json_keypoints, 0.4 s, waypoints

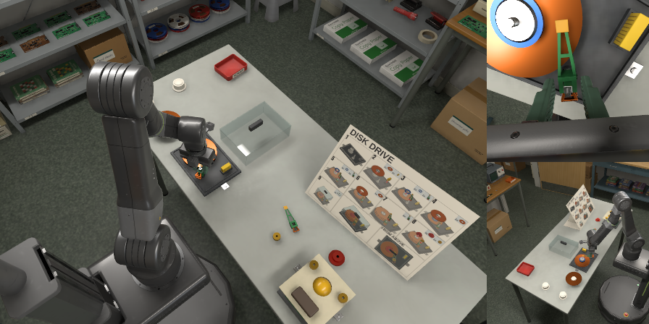R 352 188 58, 0 0 -100, 49 -87 0, 31. Base. Camera 81 -389 1100, 33 41 -85, 79 -62 1
{"arm": {"points": [352.3, 187.7, 177.9, 339.8, 209.5, 57.8, 364.7, 165.5, 57.9]}, "base": [0.0, 0.0, 0.000]}

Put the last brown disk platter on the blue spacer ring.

{"arm": {"points": [335.4, 242.9, 239.2, 328.1, 223.6, 119.7, 349.4, 196.4, 128.0]}, "base": [0.0, 0.2, 0.000]}
